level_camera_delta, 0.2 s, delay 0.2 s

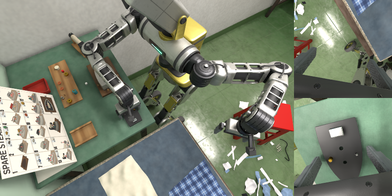R -105 838 316, 0 100 0, -86 1 -50, 98. L 347 716 162, 0 100 0, -95 0 30, 110. Base. Camera 863, -1 90 43, 100 1 0

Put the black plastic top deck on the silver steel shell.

R500512500500500500500 B500500500
